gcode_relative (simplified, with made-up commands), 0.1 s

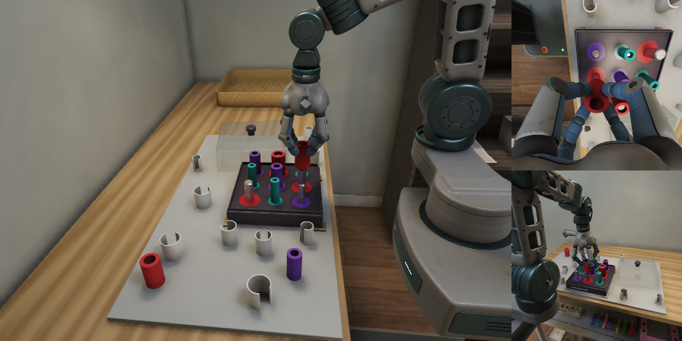R 362 -194 171, 1 0 -100, 71 -70 0, 32, tips 0 -25 157, 25 0 157, 0 26 158, -26 0 157. Base. Camera 370 536 552, 12 -84 -52, -99 -12 -4

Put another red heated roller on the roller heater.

G91 G1 X-0.5 Y0.5 Z-6.6 A0.0 B0.0 C0.0 S16.7
